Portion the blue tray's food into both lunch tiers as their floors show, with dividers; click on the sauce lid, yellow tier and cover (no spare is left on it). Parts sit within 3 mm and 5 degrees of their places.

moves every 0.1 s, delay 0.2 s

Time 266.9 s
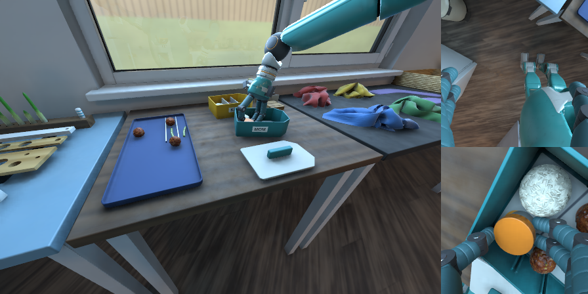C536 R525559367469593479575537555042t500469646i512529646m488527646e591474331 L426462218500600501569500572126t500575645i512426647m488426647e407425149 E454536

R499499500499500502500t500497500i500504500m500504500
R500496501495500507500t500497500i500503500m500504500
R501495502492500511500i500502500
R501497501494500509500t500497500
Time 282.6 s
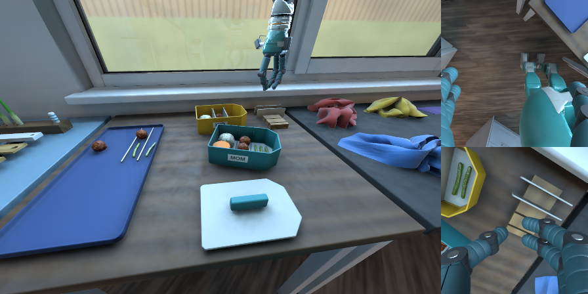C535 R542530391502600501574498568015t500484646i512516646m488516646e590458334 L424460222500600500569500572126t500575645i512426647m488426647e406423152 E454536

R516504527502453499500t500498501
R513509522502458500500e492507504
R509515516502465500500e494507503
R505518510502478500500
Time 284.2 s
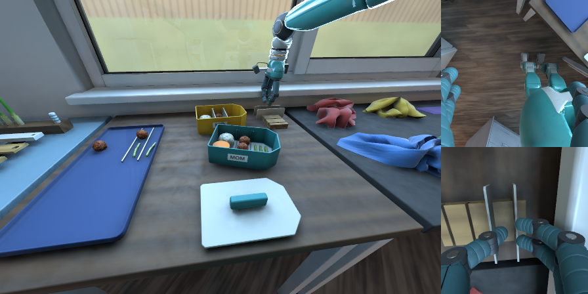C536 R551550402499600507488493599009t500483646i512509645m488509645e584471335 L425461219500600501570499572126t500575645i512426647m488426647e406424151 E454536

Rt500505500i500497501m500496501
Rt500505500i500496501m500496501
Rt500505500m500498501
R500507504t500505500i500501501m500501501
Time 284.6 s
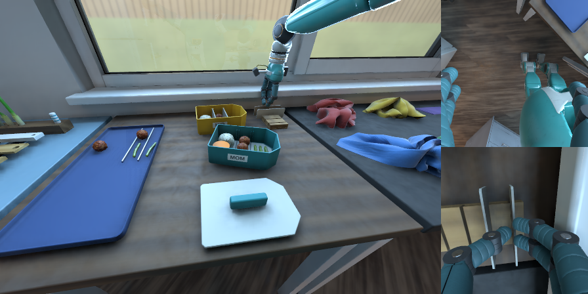C535 R551551403498599511488489599000t500488646i512505646m488505646e585471334 L425461219500600501570499572126t500575645i512426647m488426647e406424151 E454536

R500496504t500508497i500496498m500496498
R500491504t500509495i500496497m500495497
R500485504t500510495i500494497
R500477504t500511495i500494497m500494497
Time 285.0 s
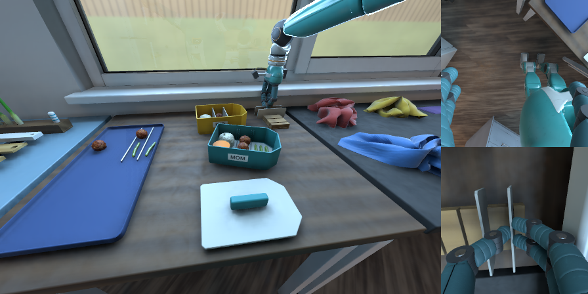C535 R550552401499600506488494599000t500488647i512504647m488504647e582472333 L423459219500600501570500571126t500575645i512426647m488426647e403422150 E454536

R500473504t500512495m500494497
R500484501i500493496m500492496
R500495499t500512494i500492495
hold
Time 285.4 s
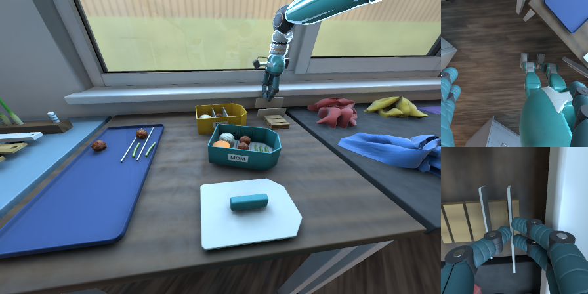C535 R549544406499600506487494599000t500489646i512504647m488504647e582469338 L424460222500600501569500572126t500575645i512426647m488426647e405423152 E454536

Rt500514493i500491495m500490495
R500498500
R500487500t500515493i500489495m500489494
R500474500
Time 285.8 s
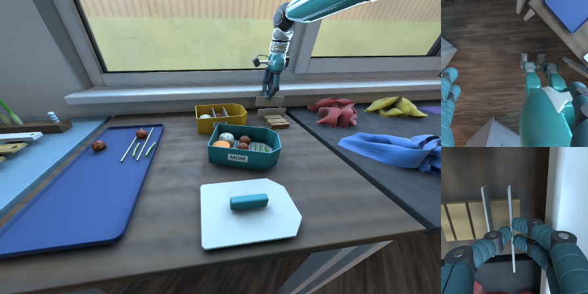C535 R549543406499600505487495599000t500489646i512504646m488504647e582469338 L424460222500600500569500572126t500575645i512426647m488426647e405423153 E454536

R501464500t500516492i500488495m500488494
R499462497500499500500e505480497
R494469484500494500500
R487481468500487500500
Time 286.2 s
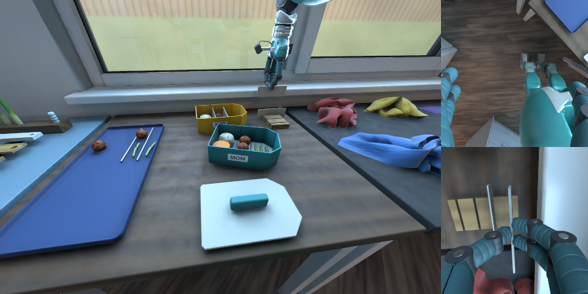C535 R549531406499600506487494599000t500489646i512504646m488504646e584464337 L424460222500600500569500572126t500575645i512426647m488426647e405423153 E454536

R483495455499482500500
R480503449499479500500
R478509446499478500500t500517492i500487494m500487494
R477512445500478500500
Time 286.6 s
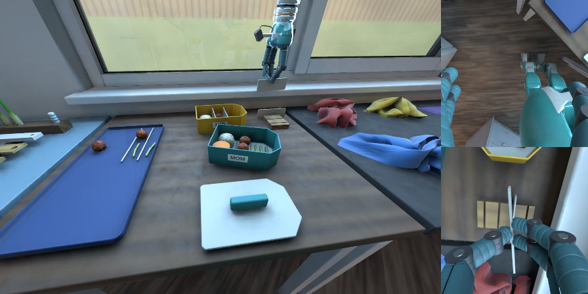C535 R543525391498600506467494594000t500489646i512504646m488504646e591456333 L424460222500600500569500572126t500575645i512426647m488426647e405423153 E454536

R478514446499478500500
R478515446499478500500
R478514447499478501500
R478514448499478501500
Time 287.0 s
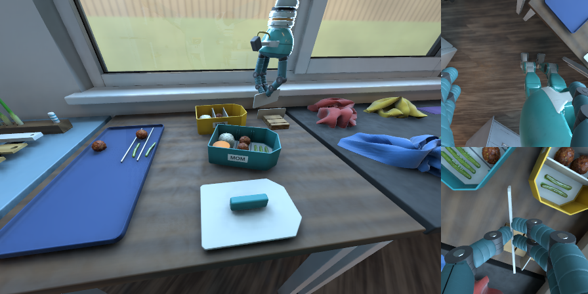C535 R533530368497600505438494578000t500489646i512504646m488504646e597451329 L424460222500600500569500572126t500575645i512426647m488426647e405423153 E454536

R479513450500479500500
R480512454500481500500e491509507
R485510465499485500500
R490508476499490500500
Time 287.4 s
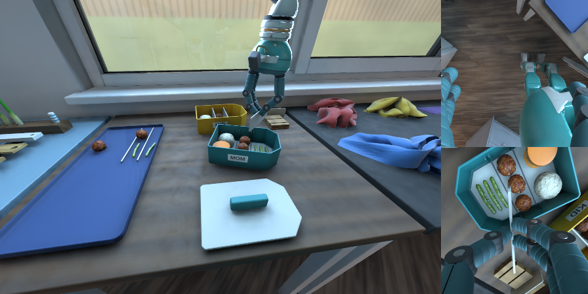C535 R523536345495600504416494554000t500489646i512504646m488504646e596453330 L424460222500600500569500572126t500575645i512426647m488426647e405423153 E454536

R496504488500495501500
R499502496
hold
hold
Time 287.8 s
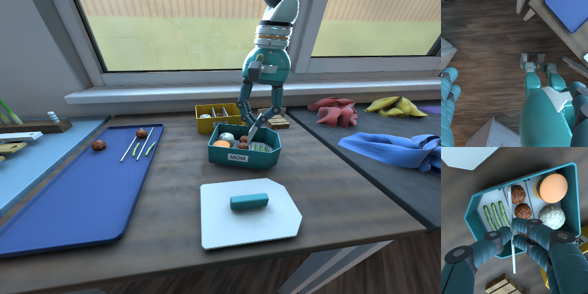C536 R519539333494600504410493543000t500489646i512504646m488504646e593456328 L424461218500600501569500572126t500575645i512426647m488426647e405424149 E454536

R501502503501500502500
R502503505502499504500
R502503504
R501504502500500501500
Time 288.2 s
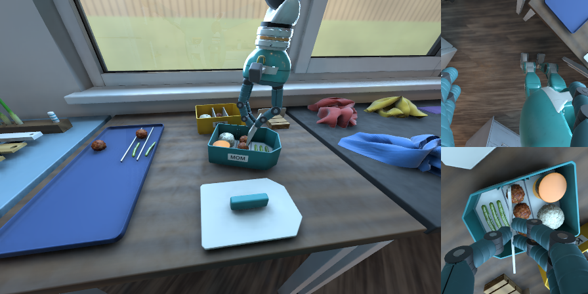C536 R519539333492600504410491543000t500489646i512504646m488504646e594456328 L424461218500600500569500572126t500575645i512426647m488426647e405424149 E454536

R500505500
R500506500
R500506500500496500500
R500505500500492500500
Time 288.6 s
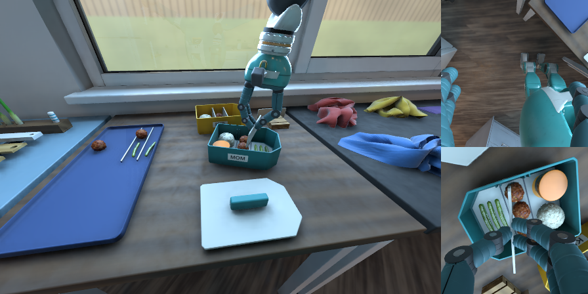C536 R519541334490599505410489542000t500489646i512504646m488504646e595456327 L424461218500600500569500572126t500575645i512426647m488426647e405424149 E454536

R501505501500488500500
R501504502500486500500
R501503502500488500500i500486492m500488494
R501502502500491500500
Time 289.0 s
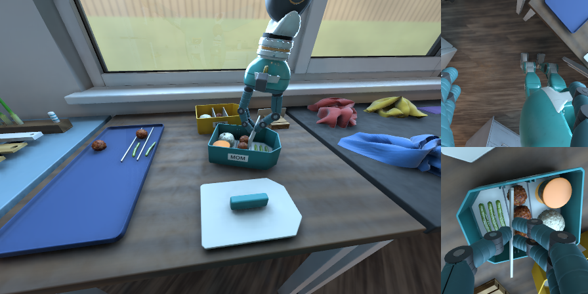C535 R520541333490599504406489531000t500489646i512505647m488503646e596455327 L423459219500600501570500571126t500575645i512426647m488426647e403422150 E454536

hold
Rt500516492i500484491m500489495
hold
hold
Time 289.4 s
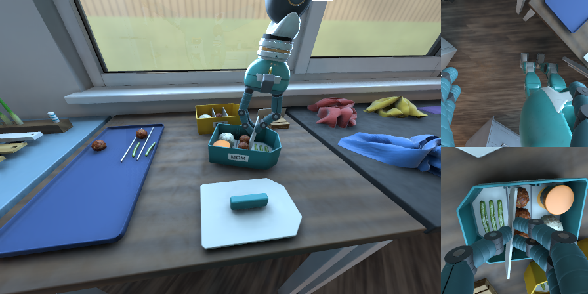C535 R520542333490599502403489521000t500490645i512506647m488502646e596455326 L423459219500600500570500571126t500575645i512426647m488426647e403422150 E454536

hold
hold
hold
R501498502500503500500
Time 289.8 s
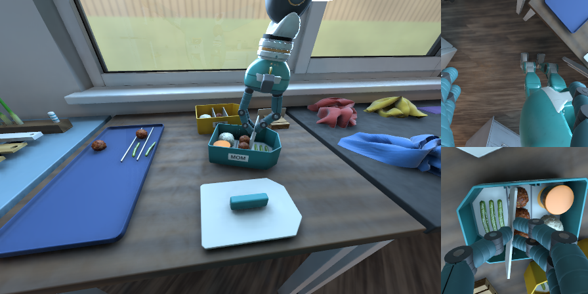C535 R521542333490599503403489521000t500490645i512506647m488503646e596455326 L423459219500600501570500571126t500575645i512426647m488426647e403422150 E454536

R501495502500507500500
R500493502500510500500
R500491501500511500500
R500488500500511500500
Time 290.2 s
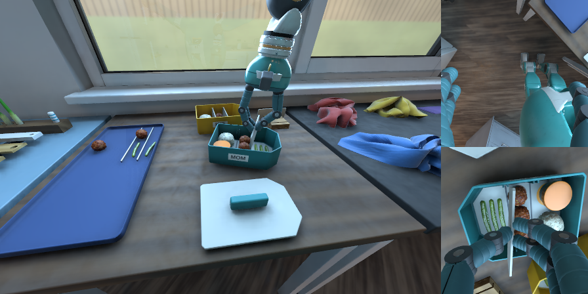C536 R520542334490599503404489527000t500490645i512505646m488503646e595456328 L424461218500600500569500572126t500575645i512426647m488426647e405424149 E454536

R500487499500511500500
hold
R499498500500502500500
R500500500
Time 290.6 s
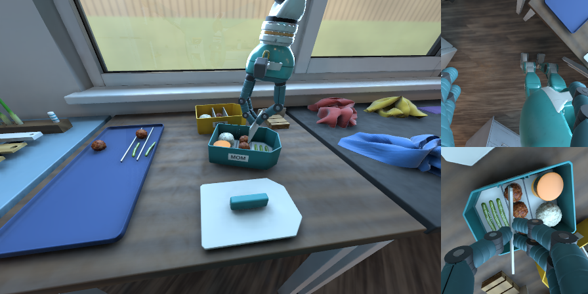C536 R520537334490599505410489541000t500490645i512505646m488504647e595454327 L424461218500600500569500572126t500575645i512426647m488426647e405424149 E454536

hold
R500500500
R499504500499498501500
R498507500499496501500
R498507500499496500500
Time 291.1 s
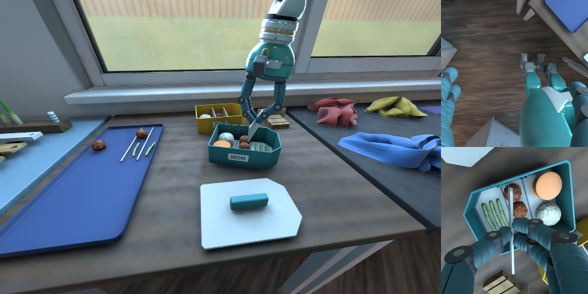C536 R519537334490599505410489542000t500490645i512505646m488504647e595454327 L424461218500600500569500572126t500575645i512426647m488426647e405424149 E454536

R499505500t500515493m500487493
R500505500
R500505500
R500506500500496500500
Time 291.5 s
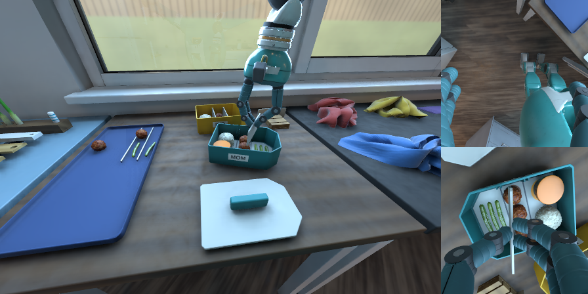C536 R519539334490599503408489538000t500490645i512505646m488504647e595455327 L424461218500600500569500572126t500575645i512426647m488426647e405424149 E454536

R501506500500492500500
R501504499500488501500
R501502499500486501500
R501501500500488500500
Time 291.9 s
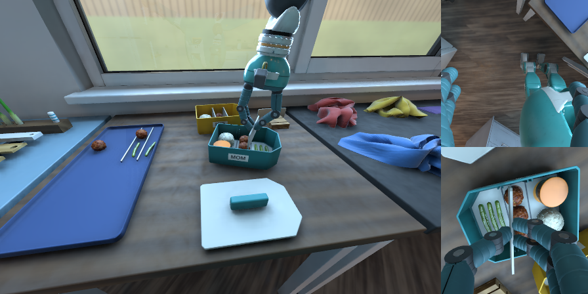C536 R519542334490599503406489533000t500490645i512505646m488504646e595457328 L424461218500600500569500572126t500575645i512426647m488426647e405424149 E454536

R501501500500492500500
R500500500500496500500
hold
hold
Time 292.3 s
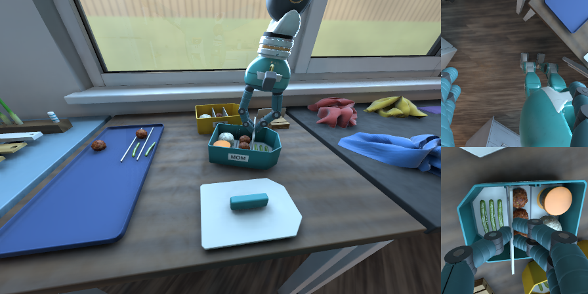C536 R519543334489599501402489516000t500490645i512504646m488504646e595456327 L424461218500600500569500572126t500575645i512426647m488426647e405424149 E454536

hold
R500502500
R500504500
R500505500
R500505500
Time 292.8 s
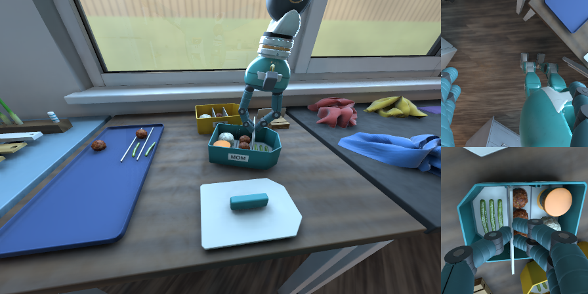C536 R519543334489599501402489515000t500490645i512504646m488504646e595457327 L424461218500600500569500572126t500575645i512426647m488426647e405424149 E454536

R500507500
R500510500
R500512500
R500513500
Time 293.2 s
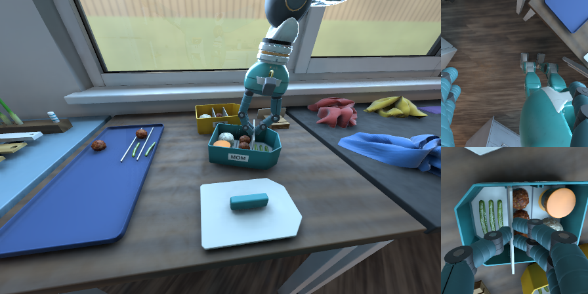C536 R519545334489599501402489515000t500490645i512504646m488504646e594458328 L424461218500600500569500572126t500575645i512426647m488426647e405424149 E454536

R500512500
R500511500
R500509500
R500507500
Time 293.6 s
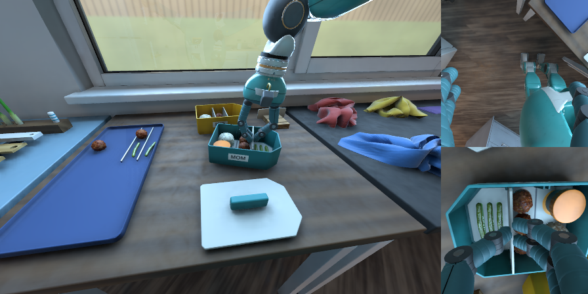C536 R519551334489599500402489515000t500489645i512504646m488504646e594461329 L424461218500600500569500572126t500575645i512426647m488426647e405424149 E454536

hold
hold
hold
Rt500508497i500492497m500493497
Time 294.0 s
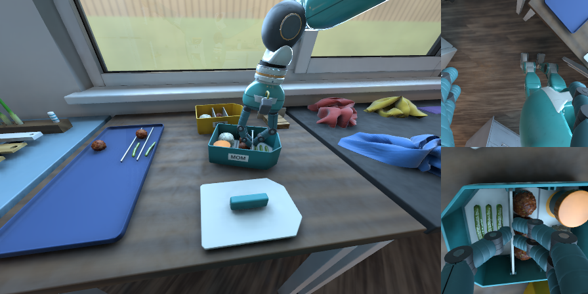C536 R519554334489599501402489515000t500490645i512504646m488504646e593463329 L424461218500600500569500572126t500575645i512426647m488426647e405424149 E454536

Rt500501500i500499500m500499500
Rt500499500i500502500m500502500
Rt500497500i500503500m500503500
Rt500497499i500504499m500504499
Rt500495500i500506500m500508500
Rt500497500i500506500
Rt500499500
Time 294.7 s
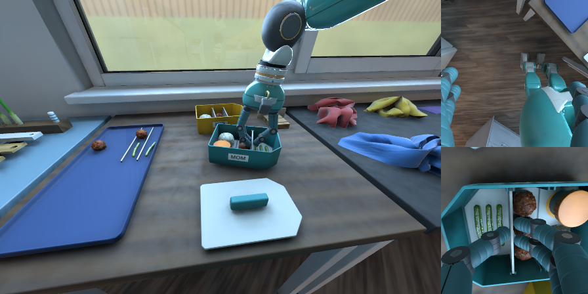C536 R519553334489599501402489515005t500486646i512508646m488507646e593463329 L424461218500600500569500572126t500575645i512426647m488426647e405424149 E454536

Rt500501500
hold
R500497500
R500492500
R500486500
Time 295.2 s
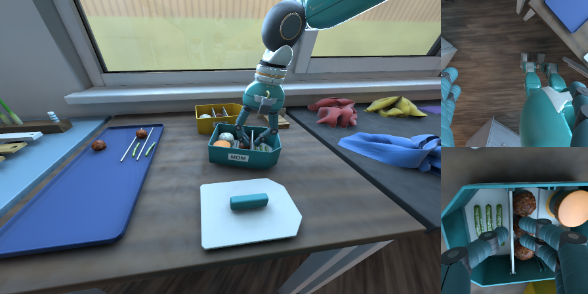C536 R519553334489599501402489515012t500484646i512513646m488514647e593463329 L424461218500600500569500572126t500575645i512426647m488426647e405424149 E454536

R500483500
R504483507499504499500t500499500i500502501m500501500
R510485519499512499500
R517487532500521499500
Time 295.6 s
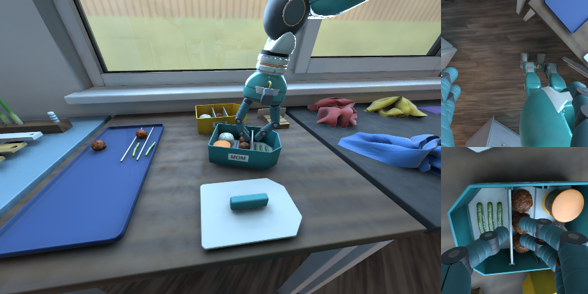C536 R519548334489599501402489515012t500485646i512513646m488514647e594460328 L424461218500600500569500572126t500575645i512426647m488426647e405424149 E454536

R523489543500527499500i500501500
R526489549500530499500
R527489552500531499500
R528490552500532498500
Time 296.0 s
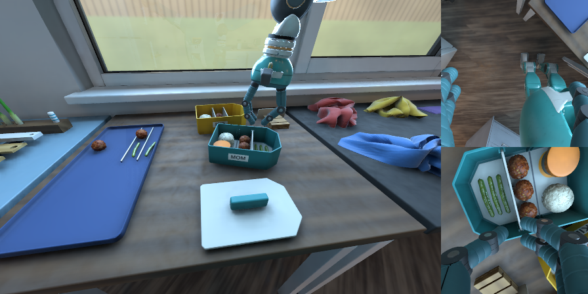C536 R526542346491600503410490542014t500484646i512515647m488514647e597454326 L424461218500600500569500572126t500575645i512426647m488426647e405424149 E454536

R528490552500532498500
R527489551500531499500
R527489552499531499500e491506507 Le500499500
R525493549499530499500
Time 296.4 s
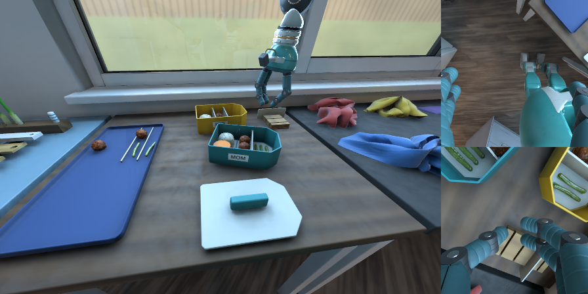C536 R538538369495600505439492579014t500484646i512515647m488514647e598452325 L424461218500600500569500572126t500575645i512426647m488426647e405424149 E454536

R521499543500527499500
R517510530500519498500
R508516516501509499500
R502516505
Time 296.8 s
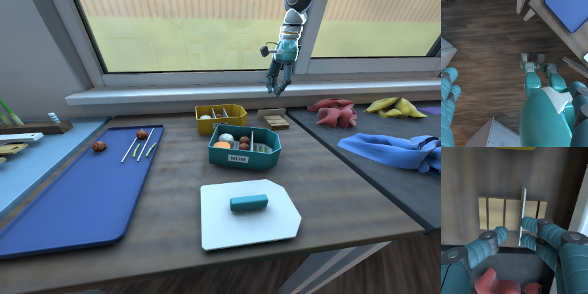C535 R550535393498600505479495598014t500484646i512515647m488515647e594457332 L424461222500600500569500572126t500575645i512426647m488426647e405424153 E454536

R500509500
hold
R500500500500500500500
hold
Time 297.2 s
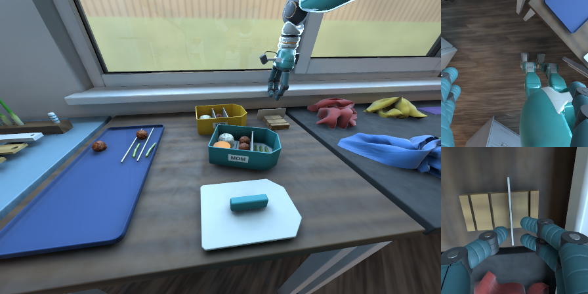C535 R552540397499600505487494599014t500484646i512515647m488515647e591461334 L424461222500600500569500572126t500575645i512426647m488426647e405424153 E454536

hold
R497511498
R494523497
R494528498
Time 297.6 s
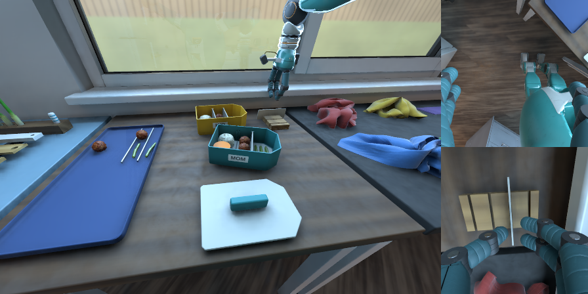C535 R552541397499600506487494599014t500484646i512515647m488515647e591461334 L424461222500600500569500572126t500575645i512426647m488426647e405424153 E454536

R496524500
R498519499
R500512500
hold
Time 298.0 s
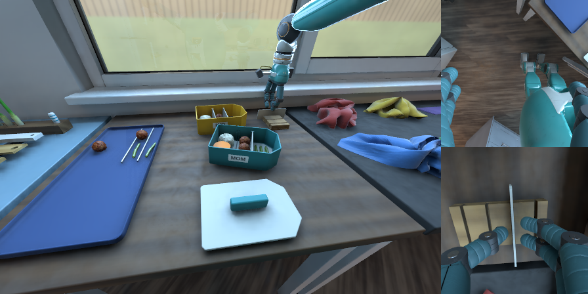C535 R550552396499600505487495599014t500484646i512515647m488515647e589466335 L424461222500600500569500572126t500575645i512426647m488426647e405424153 E454536

R500501500
Rt500505500i500495500m500495500
Ri500494500m500494500
Rt500506500
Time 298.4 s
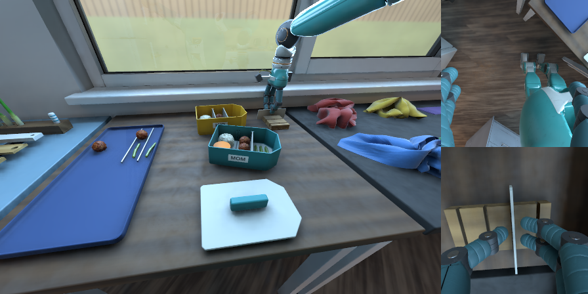C535 R550554396499600505487495599014t500484646i512515647m488514647e589468335 L424461222500600500569500572126t500575645i512426647m488426647e405424153 E454536

Rt500506500i500494500m500494500
Rt500505500i500494500m500494500
Rt500501499i500499499m500498499
Rt500507496i500495497m500494497
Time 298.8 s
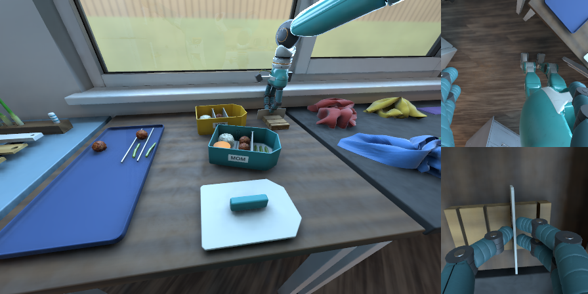C535 R550554396499600505487495599001t500490646i512509647m488508647e589468335 L424461222500600500569500572126t500575645i512426647m488426647e405424153 E454536

Rt500513493i500491495m500490495
Rt500517491i500488494m500487493
R500498500
R500495500
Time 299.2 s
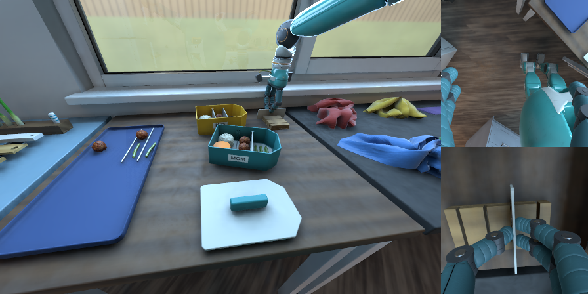C535 R550554396499600505487494599000t500492645i512507646m488507647e589468335 L424461222500600500569500572126t500575645i512426647m488426647e405424153 E454536

R500490500
R500487500
R500481500
R500478500
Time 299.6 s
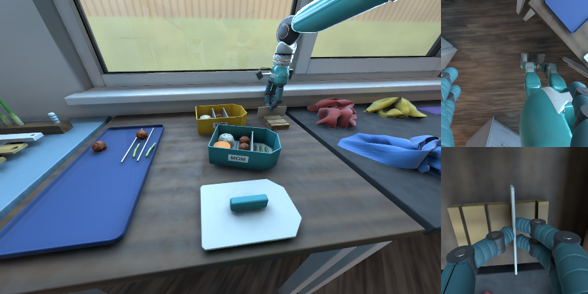C535 R550551396499600506487494599000t500492645i512507646m488507646e589467335 L424461222500600500569500572126t500575645i512426647m488426647e405424153 E454536

R500484500
R500495499
hold
hold
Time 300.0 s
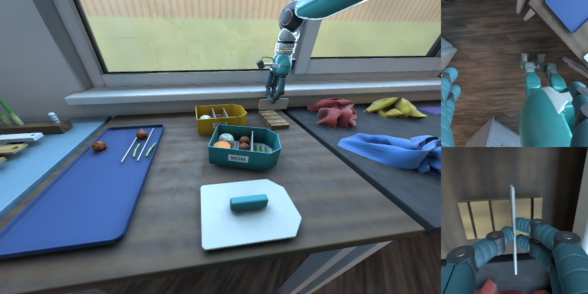C535 R550544396499600506487494599000t500492645i512507646m488507646e591463334 L424461222500600500569500572126t500575645i512426647m488426647e405424153 E454536

R500486500
R500470500
R500460500
R497460496500498500500
R487472481500490499500
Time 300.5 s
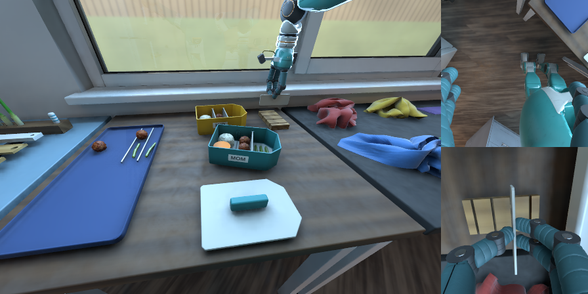C535 R550538396499600506487494599000t500492645i512507646m488507646e592460333 L424461222500600500569500572126t500575645i512426647m488426647e405424152 E454536

R476488465500482499500
R469503455499477500500e507488494
R465510451499475500500
R463513448499475500500
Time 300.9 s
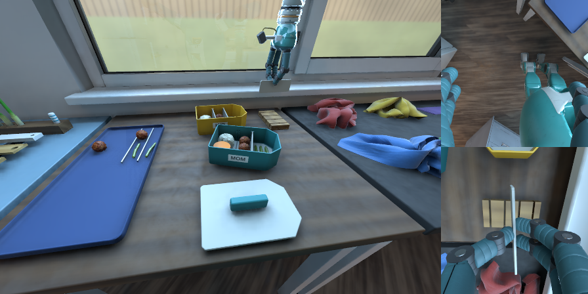C535 R544526389499600506473494596000t500492645i512507646m488507646e595454331 L424461222500600500569500572126t500575645i512426647m488426647e405424153 E454536

R464512450499475501500
R464514449499474500500
R464514450499474500500
R465513452499476500500
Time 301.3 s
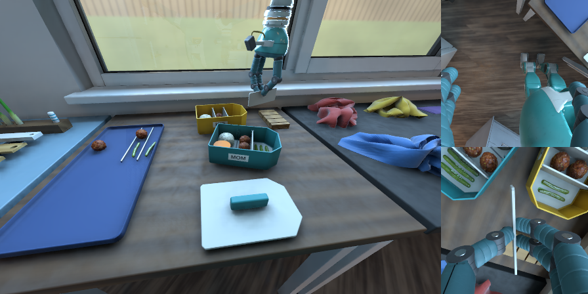C536 R528531363497600505439494579000t500492645i512507646m488507646e594453327 L424461218500600501569500572126t500575645i512426647m488426647e405424149 E454536

R468512456500478500500
R475510465500482500500
R483508477499487501500e487508506
R492504489
